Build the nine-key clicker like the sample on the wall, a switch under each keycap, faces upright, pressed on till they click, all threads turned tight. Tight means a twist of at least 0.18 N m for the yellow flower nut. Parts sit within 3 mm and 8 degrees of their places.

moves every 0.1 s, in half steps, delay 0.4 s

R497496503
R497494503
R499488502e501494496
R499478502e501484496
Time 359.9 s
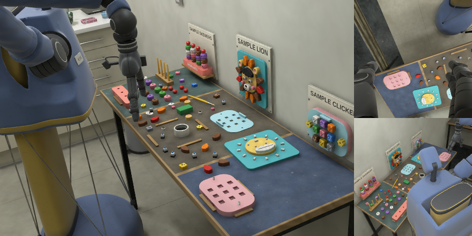C527 R450650586500600500497500600152t500408677i515590678m485590678e341543571

R497466503e501474496
R497458503e501468496
R497452503e500462497
R497448503e498460499
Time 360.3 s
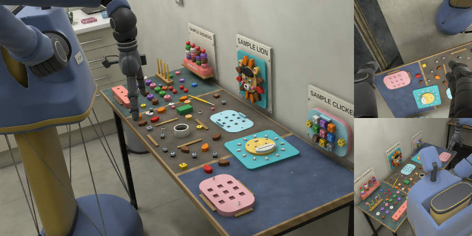C527 R450648585500600500497500600152t500408677i515590678m485590678e341541571

R499448502e498460499
R499454502e500462497
R497458503e501464496
R497456503e501464496
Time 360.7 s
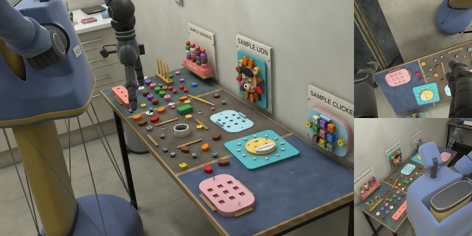C527 R450638586500600500497500600152t500408677i515590678m485590678e341532572

R497458503e501466496
R497462503e501468496
R497462503e501468496
R496460502e501466496
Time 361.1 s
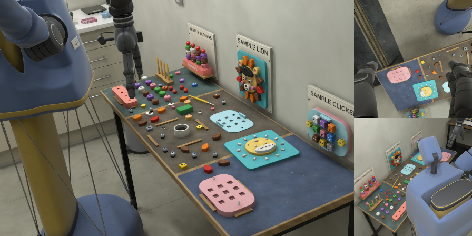C527 R450629586500600500497500600152t500408677i515590678m485590678e341523572

R496456502e501464496
R497454503e501462496
R497454503e501462496
R499454502e501462496
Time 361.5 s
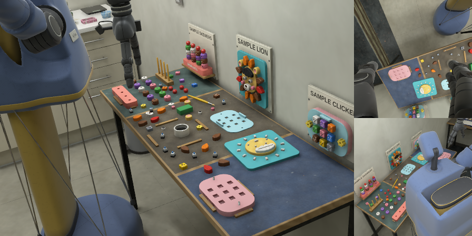C527 R450622586500600500497500600152t500408677i515590678m485590678e341517572

R499456502e501462496
R497458503e501464496
R497456503e501464496
R497456503e501464496
